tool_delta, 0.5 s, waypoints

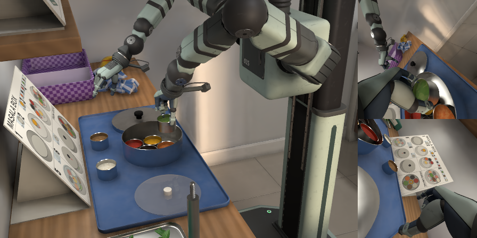R -282 545 1317, -33 94 -5, -61 -26 -75, 48, tips 12 -2 104, 13 80 106, 5 37 62, -8 34 55. L -57 546 1108, -9 99 -5, 42 0 -91, 35, tips 13 -6 105, 13 -70 105, 5 -37 53, -8 -36 47. Base. Camera 655, -2 44 90, 100 4 0

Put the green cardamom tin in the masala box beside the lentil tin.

R500500500500500500499t500501500m500500500r500500500 L510499508500500500485t500489499i500510500m500500501r500500500 B500500500
